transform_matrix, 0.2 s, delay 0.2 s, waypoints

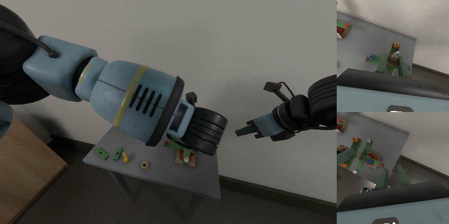R 464 -254 1015, 46 19 -87, 39 -92 0, 26. L 499 -85 992, 70 -10 -71, -14 -99 0, 27. Base. Head 0 38. Camera 209 0 1298, 79 0 -62, 0 -100 0
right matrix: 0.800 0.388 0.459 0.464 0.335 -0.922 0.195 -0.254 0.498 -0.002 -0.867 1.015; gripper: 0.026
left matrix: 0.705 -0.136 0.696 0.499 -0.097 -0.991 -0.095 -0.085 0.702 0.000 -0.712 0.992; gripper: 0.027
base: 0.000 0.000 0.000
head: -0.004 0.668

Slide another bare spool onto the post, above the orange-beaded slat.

right matrix: 0.799 0.390 0.457 0.464 0.336 -0.921 0.198 -0.253 0.498 -0.005 -0.867 1.015
left matrix: 0.699 -0.137 0.702 0.499 -0.097 -0.991 -0.096 -0.085 0.709 -0.001 -0.706 0.987; gripper: 0.000
